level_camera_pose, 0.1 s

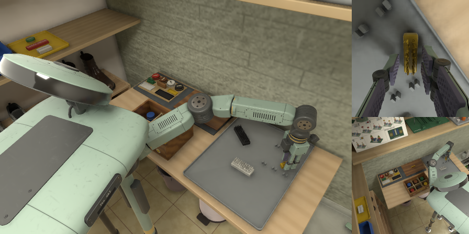R 387 827 570, 0 100 0, 14 0 -99, 32. Base. Camera 864, -6 69 73, 100 8 0
R597707393500600500514500401032 B500500500

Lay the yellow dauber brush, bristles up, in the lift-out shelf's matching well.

R597708393500600500514500401032
